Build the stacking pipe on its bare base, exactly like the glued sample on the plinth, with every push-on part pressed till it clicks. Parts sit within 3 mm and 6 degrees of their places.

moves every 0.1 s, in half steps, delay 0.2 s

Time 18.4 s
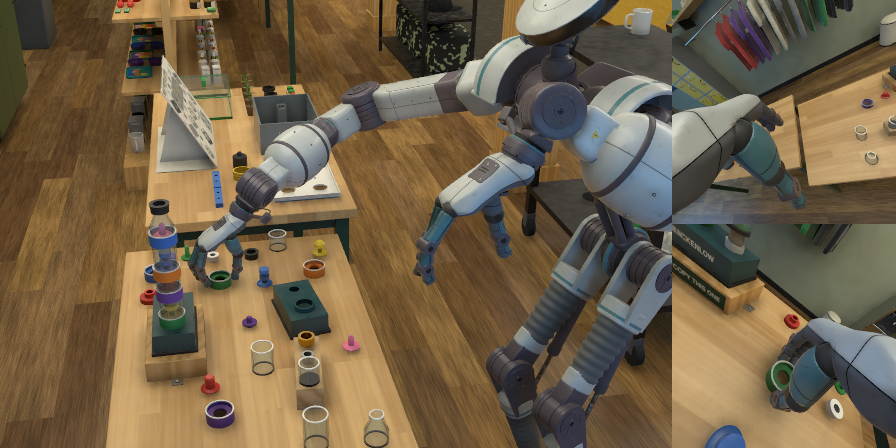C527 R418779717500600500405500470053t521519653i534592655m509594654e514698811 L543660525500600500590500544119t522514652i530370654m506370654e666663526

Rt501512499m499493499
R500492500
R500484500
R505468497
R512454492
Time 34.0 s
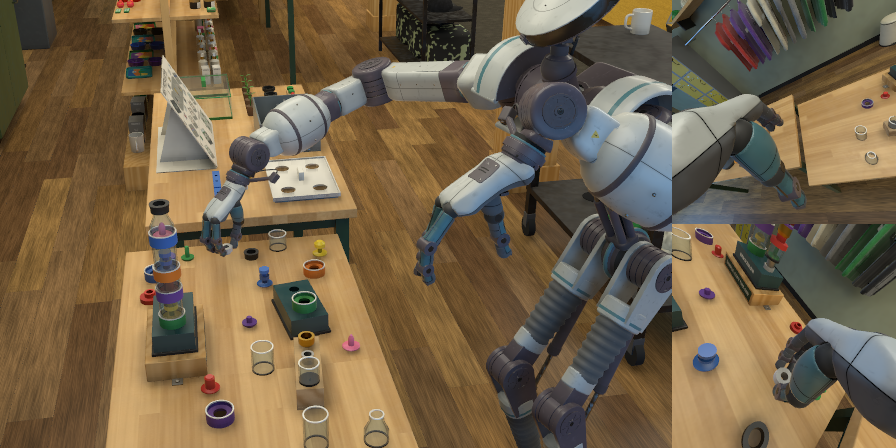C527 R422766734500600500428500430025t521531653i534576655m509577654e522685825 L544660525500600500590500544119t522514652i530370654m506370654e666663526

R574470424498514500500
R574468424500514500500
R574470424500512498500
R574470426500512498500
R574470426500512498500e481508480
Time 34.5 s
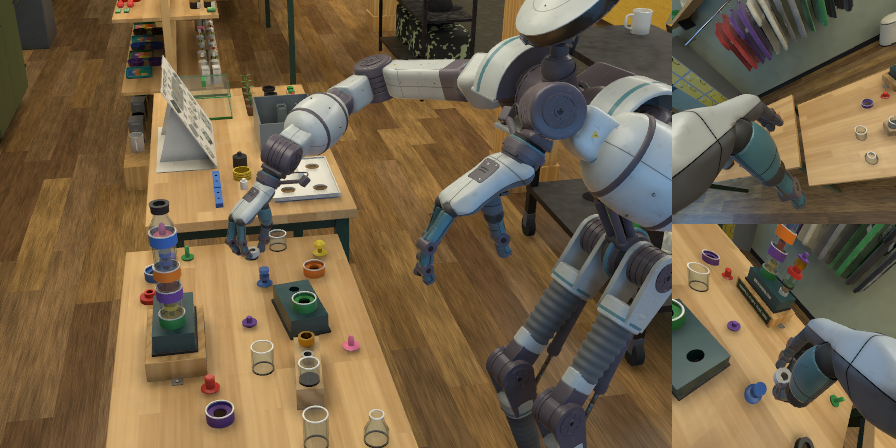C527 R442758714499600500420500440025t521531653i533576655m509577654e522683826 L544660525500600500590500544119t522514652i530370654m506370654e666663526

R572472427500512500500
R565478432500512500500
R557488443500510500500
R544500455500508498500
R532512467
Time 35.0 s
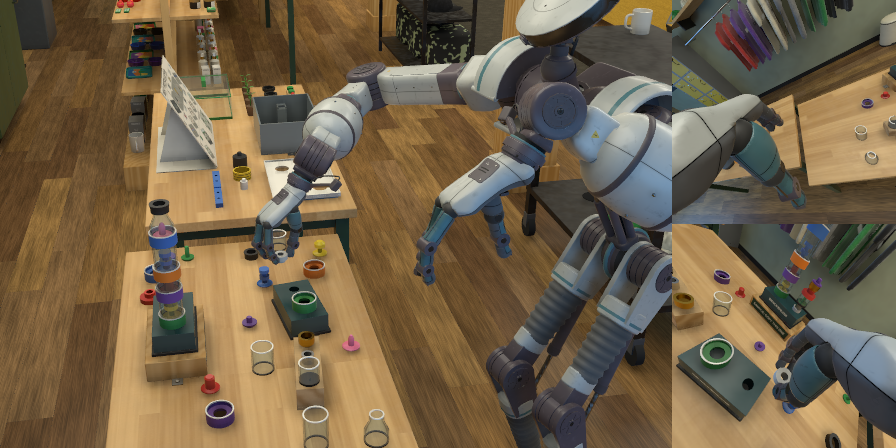C527 R461751696500600500414500449025t521531653i533576655m509577654e518687820 L544660524500600500590500544119t522514652i530370654m506370654e666663526

R518516481500502500500
R508516491t502510498i499494498
R502510498t502509499m500497499
hold
Rt501509498i499495499
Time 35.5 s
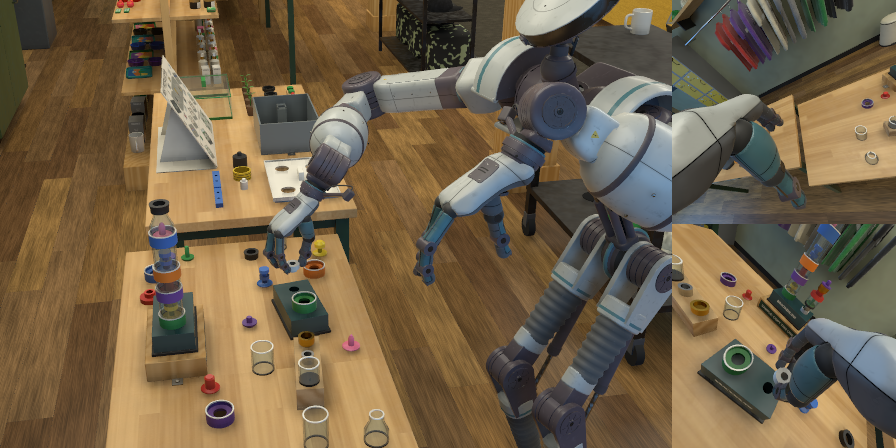C527 R467754689500600500412500452025t522531653i534576655m509577654e515692815 L543660525500600500590500544119t522514652i530370654m506370654e666663526

hold
hold
hold
hold
R500510500
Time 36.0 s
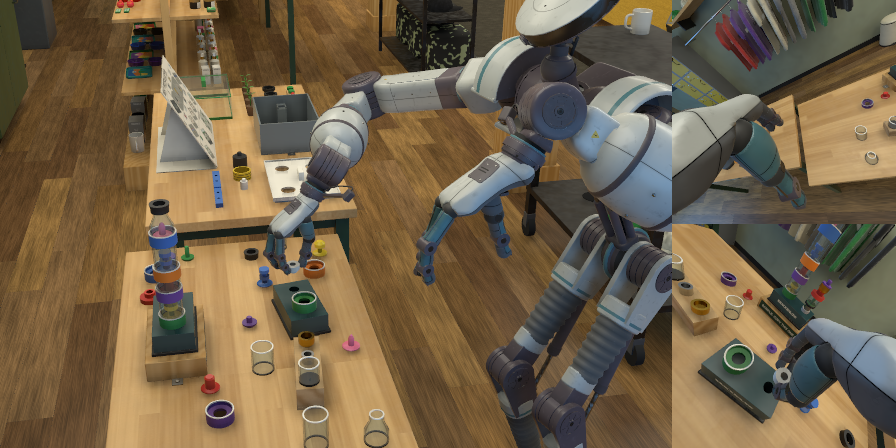C527 R467754689500600500412500452026t522531653i533576655m509577654e515692815 L543660525500600500590500544119t522514652i530370654m506370654e666663526

R502520500
R502530502
R500536502
R502538500500500498500e501508496
R502532500e499506496
R500524500e500506498
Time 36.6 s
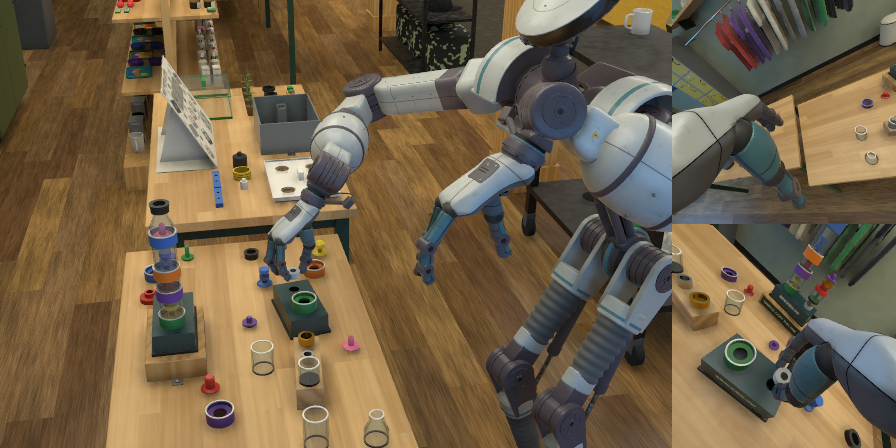C527 R467760690500600500412500452026t522531653i533576655m509577654e515694815 L543660525500600500590500544119t522514652i530370654m506370654e666663526

R500520500
R500516498
R502516500
R502510500
hold
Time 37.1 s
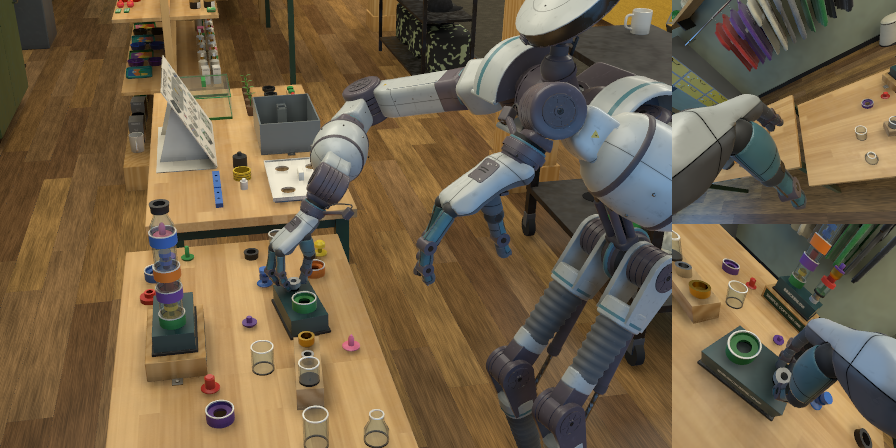C527 R467767690501600500412501452026t522531653i533576655m509577654e516696814 L543660525500600500590500544119t522514652i530370654m506370654e666663526

R500502500
hold
Rt501506499i500496499
Rt500502500i500499500m500499500
R500500500t500499500i500501500m500501500
hold
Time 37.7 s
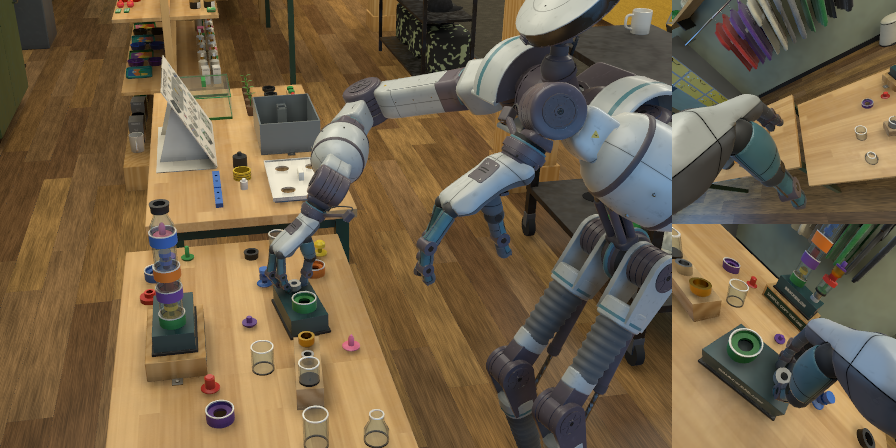C527 R467768690501600500412501452026t522531653i534576655m509577654e516696814 L544660525500600500590500544119t522514652i530370654m506370654e666663526

Ri500501500m500501500
Rt500499500i500502500m500501500
Rt500497500i500504500m500504500
R500496500t500493500i499510500m500510500
R500490500t500495500i499514499
R500482500t500498500i500509499
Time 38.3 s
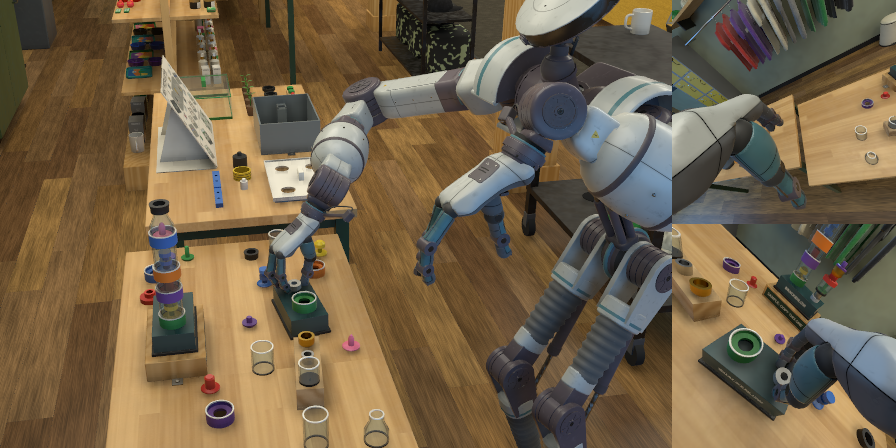C527 R467768690501600500412501452031t521528653i534579655m509580655e516696814 L544660525500600500590500544119t522514652i530370654m506370654e666663526

R500478500t500501500i501503500
R500480500t500503500i501499500
R498486500i500498500
R498492500
hold
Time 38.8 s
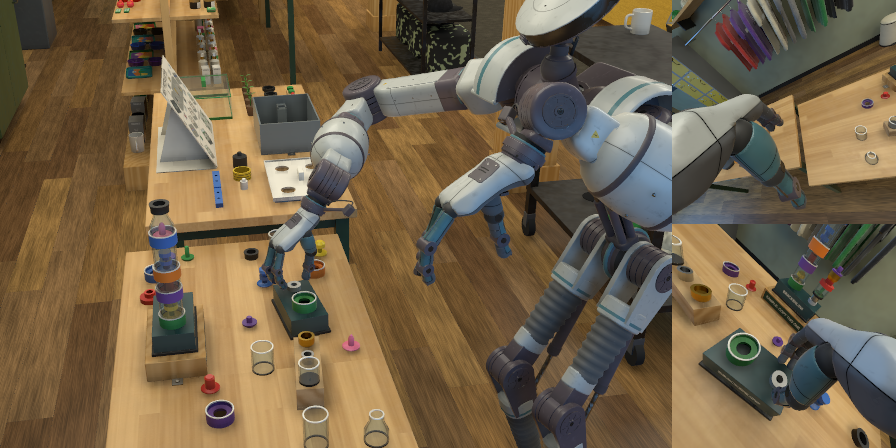C527 R467763690501600500412501452044t521525653i534590655m509589655e516695814 L544660525500600500590500544119t522514652i530370654m506370654e666663526

hold
hold
R504498503t500504500i500497500m500496500
R507498505500500502500t500505500i500496500m500495500
Rt500505500i500496500m500495500
Rt500505500i500496500m500495500
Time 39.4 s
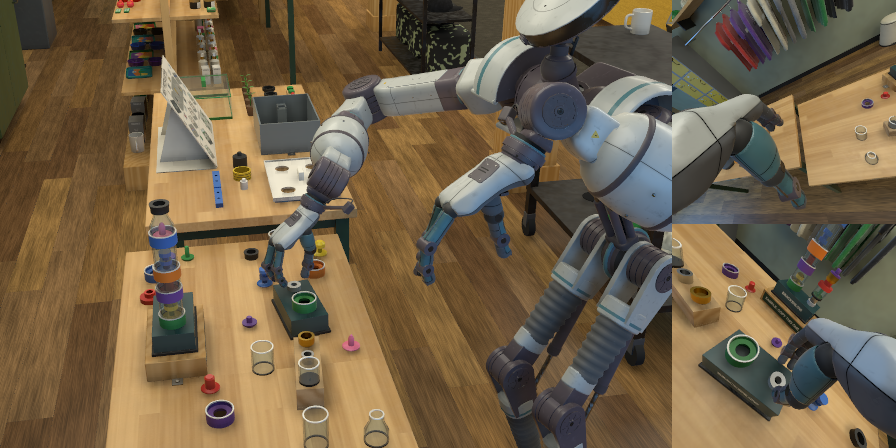C527 R467762690501600500412501452041t521527653i533588654m509588655e516695814 L543660525500600500590500544119t522514652i530370654m506370654e666663526

Rt500504500i500496500m500495500
Rt500504500i500496500m500495500
Rt500504500i500496500m500495500
Rt500505500i500496500m500495500
Rt500505500i500496500m500495500
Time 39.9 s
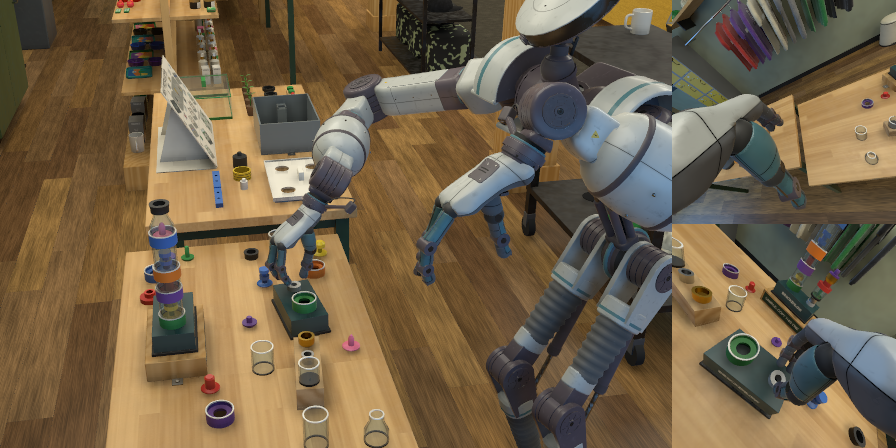C527 R468762690500600500412500452026t522535653i533582654m509580655e516694815 L543660525500600500590500544119t522514652i530370654m506370654e666663526

Rt500505500i500496500m500494500
Rt500505500i500496500m500494500
Rt500505500i500496500m500494500
Rt499505500i500495500m500494500
Rt499505500i500495500m500495500
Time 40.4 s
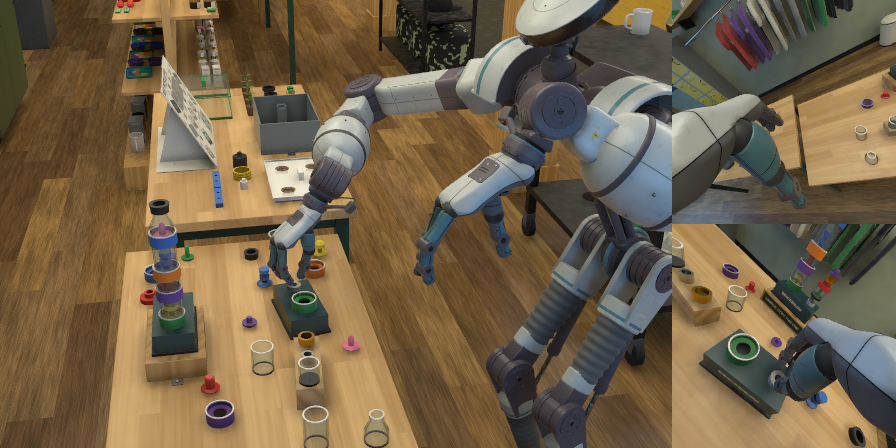C527 R468762690500600500412500452011t522542653i533576654m509571655e516694815 L543660525500600500590500544119t522514652i530370654m506370654e666663526

Rt500505500i500495500
Rt500505500i500495500
R500508500i500495500
R500514500t500503499i500499499m500498499
R502518500t500505498i500498499m499497498
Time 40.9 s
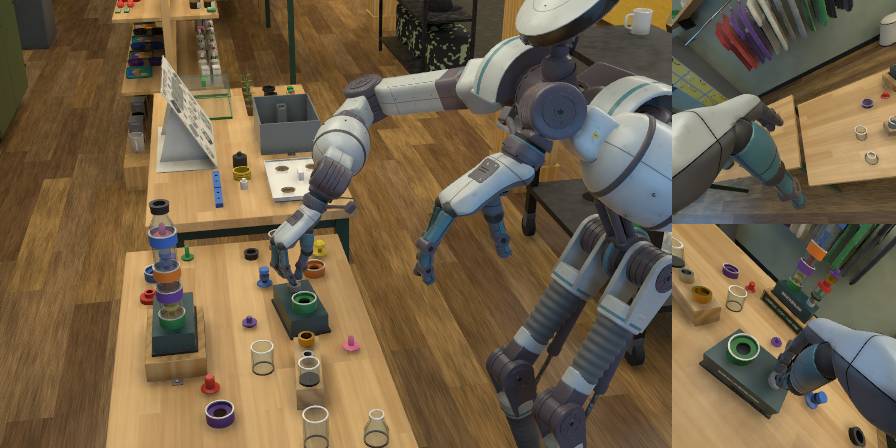C527 R468762690500600500412500452000t521549654i534568655m509565655e516694815 L543660525500600500590500544119t522514652i530370654m506370654e666663526

R502520500t501508497i499497499m499496498
R500522500
R500530502t501509497m500496498
R500538502
R500542502i499497499
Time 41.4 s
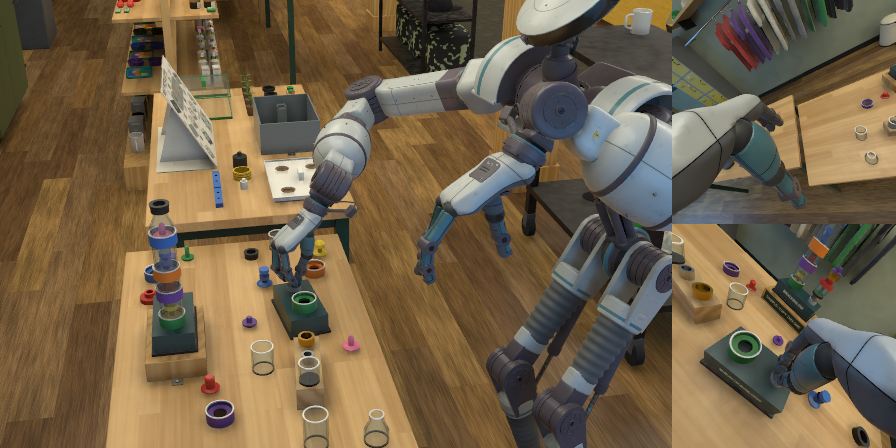C527 R468765690500600500412500452000t521551653i533566654m509564654e516696815 L544660525500600500590500544119t522514652i530370654m506370654e666663526

R500544502e499508496
hold
hold
hold
R497536504
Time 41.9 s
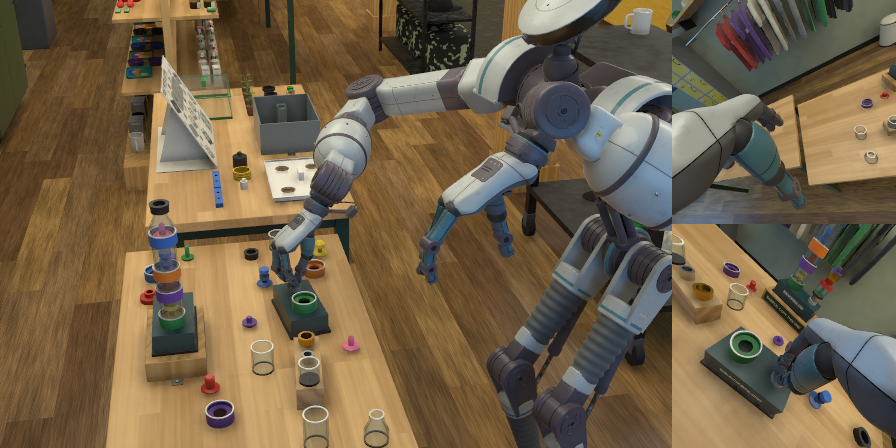C527 R468765690499600499412499452000t521552652i533565654m509564654e516695815 L545660525500600500590500544119t522514652i530370654m506370654e666663526

R497530504
R500522502
R500514502
R500506502
R500500502
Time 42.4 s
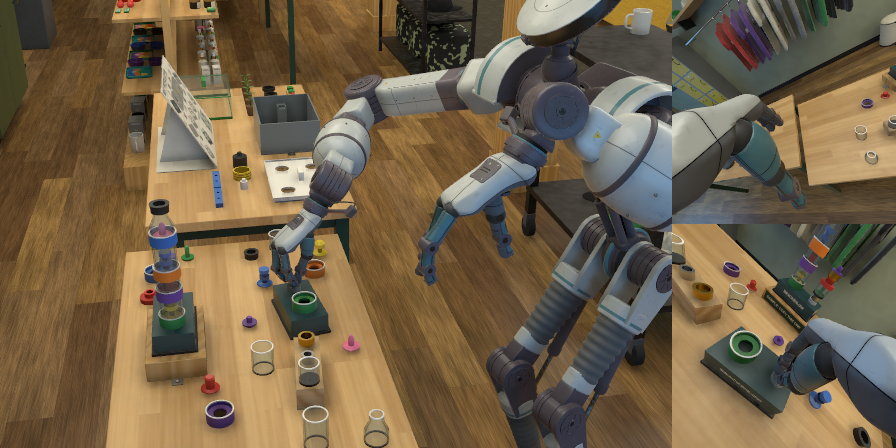C527 R468765690500600500412500452000t521552652i533565654m509564654e516695815 L544660524500600500590500544119t522514652i530370654m506370654e666663526

R500492502
R500486500
R500488500i500497499
hold
hold
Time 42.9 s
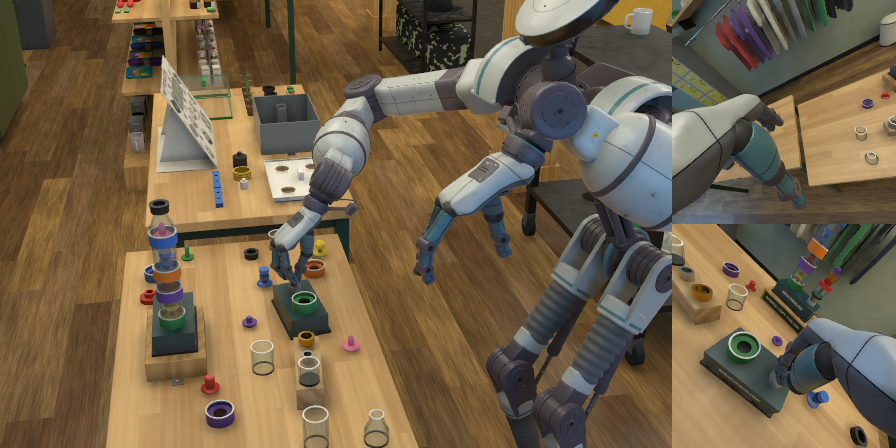C527 R468763690500600500412500452000t521552652i533565654m509564654e516695815 L543660525500600500590500544119t522514652i530370654m506370654e666663526

R498500500
hold
R500500500t501505499i500499499m500497499
R502496500t500502500i500501500m500500499
R500490500t500491501i501511501m500511501
R501480494t500477500i501522501m501518500
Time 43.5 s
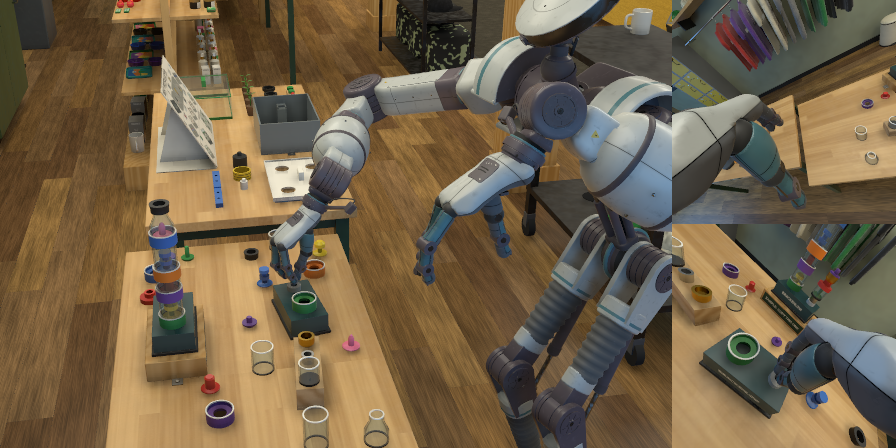C527 R468763691500600500412500452000t521552652i533565654m509564654e516694815 L543660525500600500590500544119t522514652i530370654m506370654e666663526

R503472482t500473500i500521500m500523500
R505470460i499516500m500518500
R507476438500502500500e466516449
R510484419
R513490405500502500500
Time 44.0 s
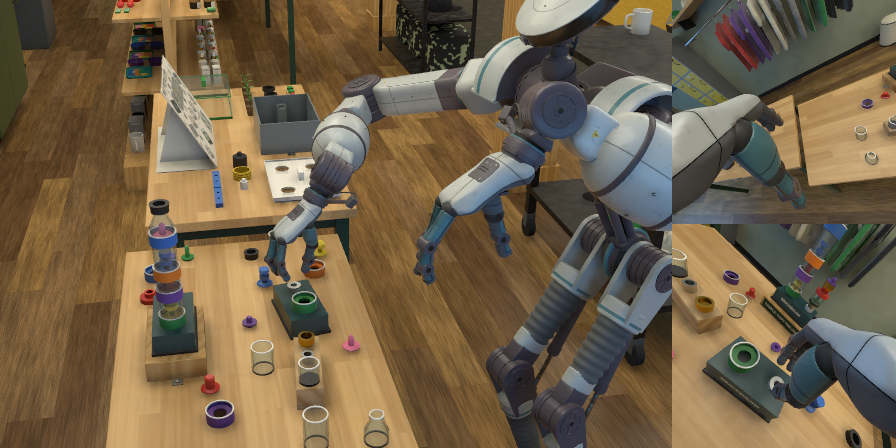C527 R468758688500600500412500452035t522530653i534586655m510584654e514695812 L544660525500600500590500544119t522514652i530370654m506370654e666663526

R516496397
R514496395500502500500e459534399
R514498395e462528394
R514496395e466526393
R516498395500502502500e474526392
